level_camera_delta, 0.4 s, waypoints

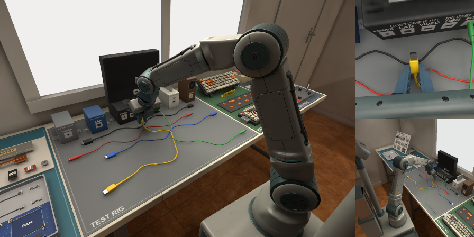R -130 455 686, -23 91 34, 82 -1 57, 15. Camera 505, 2 54 84, 100 -4 0

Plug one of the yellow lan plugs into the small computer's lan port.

R473511524500494500485
